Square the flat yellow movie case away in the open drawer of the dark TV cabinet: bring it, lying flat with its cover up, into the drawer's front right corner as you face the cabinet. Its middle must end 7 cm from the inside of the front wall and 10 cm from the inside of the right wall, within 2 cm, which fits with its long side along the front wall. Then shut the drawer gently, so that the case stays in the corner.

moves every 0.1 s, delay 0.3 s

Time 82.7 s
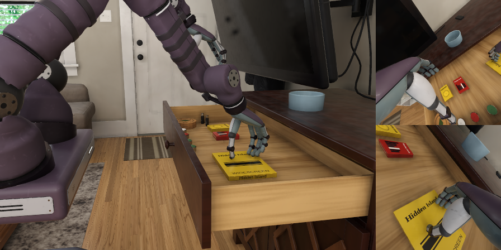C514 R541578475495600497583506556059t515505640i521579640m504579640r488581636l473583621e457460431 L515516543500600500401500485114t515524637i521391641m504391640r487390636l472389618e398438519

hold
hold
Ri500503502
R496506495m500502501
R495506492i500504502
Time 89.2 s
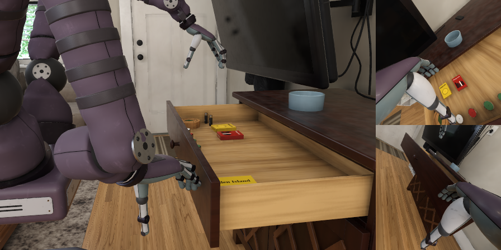C514 R489578396522593528555464575114t515475637i521609641m504610641r487610636l472609619e444448356 L515516543500600500401500485114t515524637i521391641m504391640r487390636l472389618e398438519

R548503510504506496500l499505497
R549503510504506496500l499505497
R548503511504506496500
R548503510504506496500l499505497
R548503511504506496500
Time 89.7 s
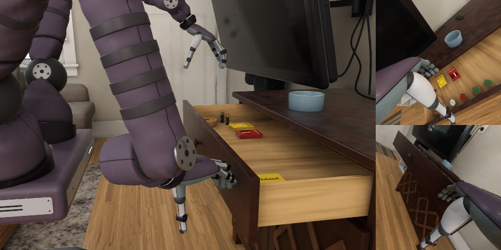C514 R509579400528591531559458569114t515475637i521609641m504610641r487610636l472610619e453453358 L515516543500600500401500485114t515524637i521391641m504391640r487390636l472389618e398438519

R548503510503506496500l499506497
R548503511503506496500
R548503510504506496500
R547503510504505496500l499503498
R546503510504505496500l499504497
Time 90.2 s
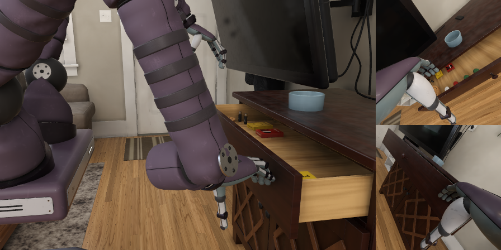C514 R530580405535588533562452562114t515475637i521609641m504610641r487610636l472611618e463460360 L515516543500600500401500485114t515524637i521391641m504391640r487390636l472389618e398438519

R545503510503505496500l499505497
R543503510503505496500l499507496
R540503509503505497500l499502499
R535502508503505497500
R530502507502504498500l500497502
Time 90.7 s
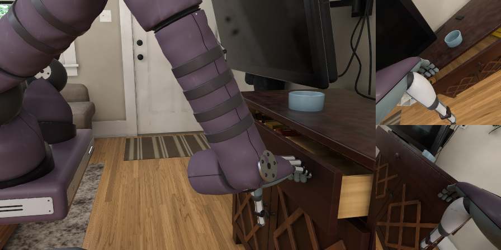C514 R551582409542584535564445554114t515475637i521609641m504610641r487610636l472614616e471468363 L515516543500600500401500485114t515524637i521391641m504391640r487390636l472389618e398438519

R525502506502503498500
R520502505l500498501
R515502503501502499500l500498501
R509502502
R505501501l500502499
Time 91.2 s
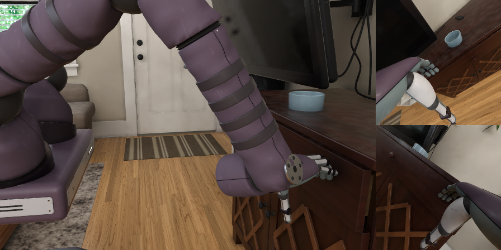C514 R566582413548581535564441548114t515475637i521609641m504610641r488610636l472613617e477474366 L515516543500600500401500485114t515524637i521391641m504391640r487390636l472389618e398438519

R503501501l500499501
Rr499502499l500498501
R501501501
R502501500500500500500r498503499
Rr498504500l500498501
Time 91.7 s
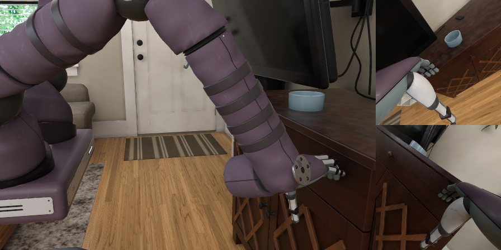C514 R570582413549580535565440547114t515475637i521609641m504610641r488609636l472612618e479477367 L515516543500600500401500485114t515524637i521391641m504391640r487390636l472389618e398438519

R502501500l500499501
R503501500r497505500
R503501501r497506499
Rr497507499l500503498
Rr496508499l499504498
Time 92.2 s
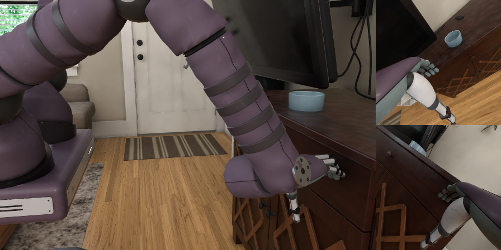C514 R570582413550579535564439547114t515475637i521609641m504610641r489607636l472608620e479477367 L515516543500600500401500485114t515524637i521391641m504391640r487390636l472389618e398438519

Rr496509499
Rr495510499
R503501500r495511499l499506497
hold
Rr495512498l499506496
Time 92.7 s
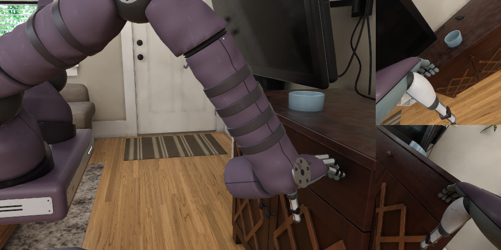C514 R570582413550579535563439547114t515475637i521609641m504610641r489607636l472608620e479478367 L515516543500600500401500485114t515524637i521391641m504391640r487390636l472389618e398438519

R500500500r494512498l499506496
R495499500r494513498
R485497498l499506496
R473494496r494512497l500502499
R460492494l500501500
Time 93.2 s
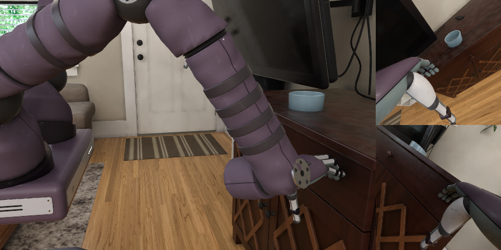C514 R570582413550579535563439547114t515475637i521609641m504610641r489608636l472610618e479478367 L515516543500600500401500485114t515524637i521391641m504391640r487390636l472389618e398438519

R450491492r502497500
R449492492r505492502l500499500
R454493493r505491502
R465495495
R475497497
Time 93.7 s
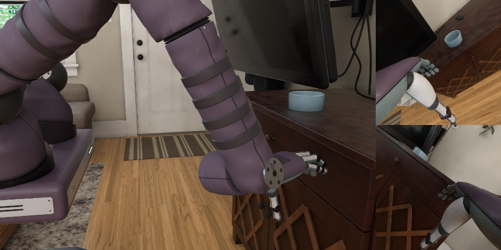C514 R554579411549580535565440547114t515475637i521609641m504610641r485616635l472611618e473469363 L515516542500600500401500485114t515524637i521391641m504391640r487390636l472389618e397438519

R486498498
hold
R497500500
hold
hold
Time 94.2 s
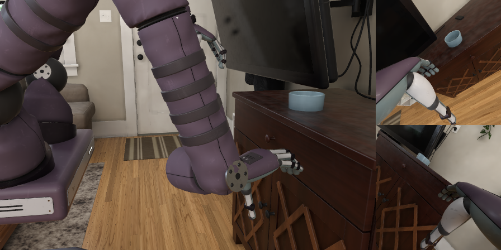C514 R545577409549580535565440547114t515475637i521609641m504610641r488610636l472611618e469466361 L515516543500600500401500485114t515524637i521391641m504391640r487390636l472389618e398438519

hold
hold
hold
R499501501
hold
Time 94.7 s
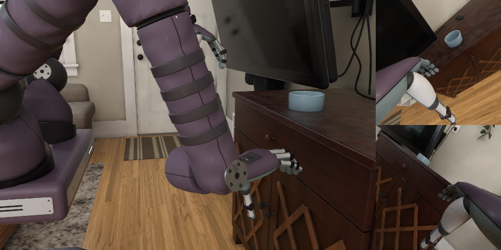C514 R544577409549580535565440547114t515475637i521609641m504610641r488610636l472611618e469465361 L515516543500600500401500485114t515524637i521391641m504391640r487390636l472389618e398438519

hold
hold
hold
hold
hold
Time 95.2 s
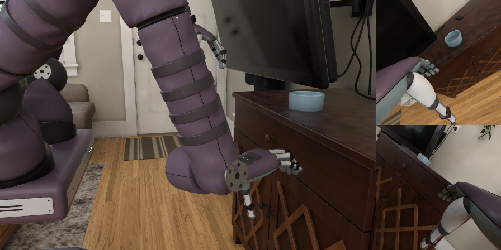C514 R544578410549580535565440547114t515475637i521609641m504610641r488610636l472611618e469466361 L515516543500600500401500485114t515524637i521391641m504391640r487390636l472389618e398438519

hold
hold
hold
hold
hold
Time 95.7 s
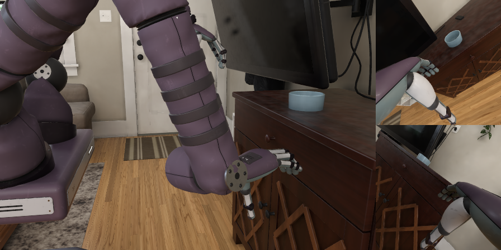C514 R544578410549580535565440547114t515475637i521609641m504610641r488610636l472611618e469466361 L515516543500600500401500485114t515524637i521391641m504391640r487390636l472389618e398438519

hold
hold
hold
hold
hold
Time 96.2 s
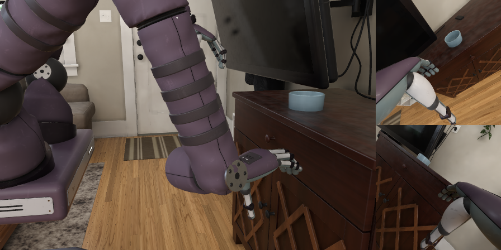C514 R544578410549580535565440547114t515475637i521609641m504610641r488610636l472611618e469466361 L515516543500600500401500485114t515524637i521391641m504391640r487390636l472389618e398438519

hold
hold
hold
hold
hold
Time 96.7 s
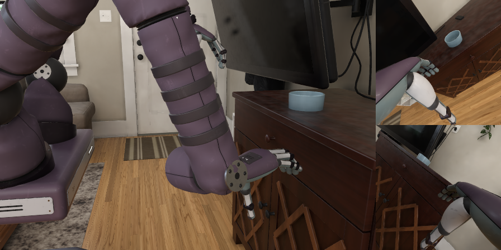C514 R544578410549580535565440547114t515475637i521609641m504610641r488610636l472611618e469466361 L515516543500600500401500485114t515524637i521391641m504391640r487390636l472389618e398438519

hold
hold
hold
hold
hold
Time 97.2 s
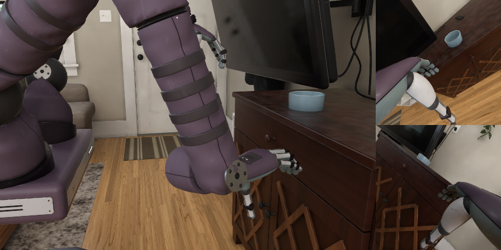C514 R544578410549580535565440547114t515475637i521609641m504610641r488610636l472611618e469466361 L515516543500600500401500485114t515524637i521391641m504391640r487390636l472389618e398438519

hold
hold
hold
hold
hold
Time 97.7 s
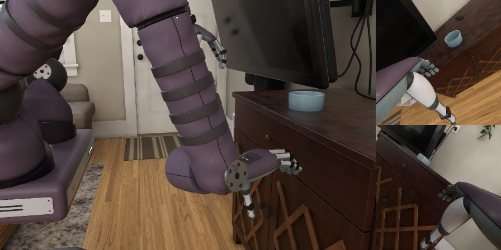C514 R544578410549580535565440547114t515475637i521609641m504610641r488610636l472611618e469466361 L515516543500600500401500485114t515524637i521391641m504391640r487390636l472389618e398438519

hold
hold
hold
hold
hold
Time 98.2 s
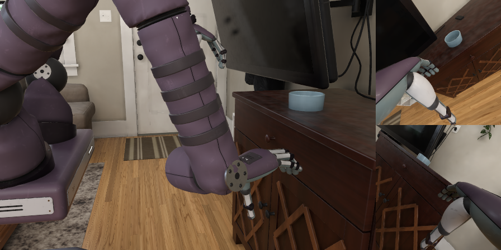C514 R544578410549580535565440547114t515475637i521609641m504610641r488610636l472611618e469466361 L515516543500600500401500485114t515524637i521391641m504391640r487390636l472389618e398438519

hold
hold
hold
hold
hold
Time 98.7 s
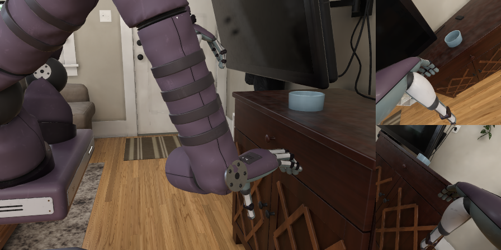C514 R544578410549580535565440547114t515475637i521609641m504610641r488610636l472611618e469466361 L515516543500600500401500485114t515524637i521391641m504391640r487390636l472389618e398438519

done
